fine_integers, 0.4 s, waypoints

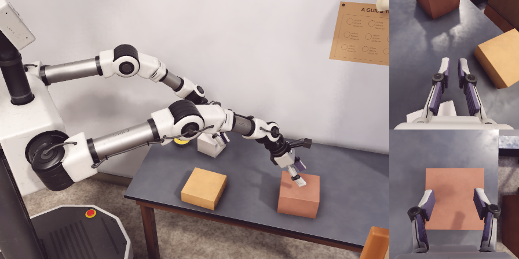R 825 -424 140, 47 -39 -79, -64 -77 0, 64. L 698 -114 124, 14 -81 -58, -98 -17 0, 13. Camera 30 -1159 1170, 36 69 -62, 88 -48 -2
82500,-42422,13980,26107,-9526,8944,6447,69819,-11379,12393,18081,-15161,9363,1348

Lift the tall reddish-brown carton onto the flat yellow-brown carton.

82889,-42898,10015,26083,-9518,9002,6447,69835,-11395,12353,18075,-15160,9362,1348
